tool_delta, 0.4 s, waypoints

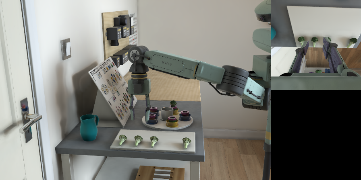R 5 429 1179, -1 100 -9, 99 0 -16, 45. Base. Camera 545, -1 26 96, 100 3 0

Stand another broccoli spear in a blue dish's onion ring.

R486494549502480507500
